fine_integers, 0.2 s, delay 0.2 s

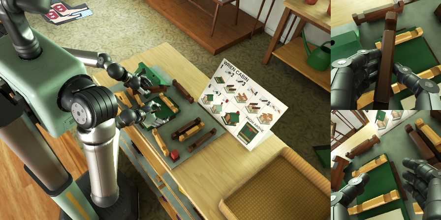R 439 -185 146, 81 -13 -57, -42 -81 -41, 55, tips 0 -37 145, 23 36 147, 0 36 146, -23 36 146. L 519 -21 142, 55 -37 -75, -62 -78 -7, 16, tips 0 17 144, 23 -17 146, 0 -17 146, -23 -17 146. Base. Camera -156 -684 1181, 48 38 -79, 64 -77 2
43898,-18462,14589,-24884,8818,-13656,5494,0,-3713,14465,2303,3563,14673,0,3550,14628,-2303,3563,14646,51866,-2071,14183,26247,-9439,10218,1625,0,1724,14411,2303,-1656,14618,0,-1671,14645,-2303,-1669,14647,0,0,0

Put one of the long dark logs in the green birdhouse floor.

42809,-23950,12934,-27750,6325,-14081,5602,0,-3827,14468,2303,3598,14677,0,3602,14632,-2303,3614,14650,51665,-4023,12022,28826,-6550,11246,149,0,-437,13420,2303,-548,14227,0,-466,14236,-2303,-473,14245,10,-20,1
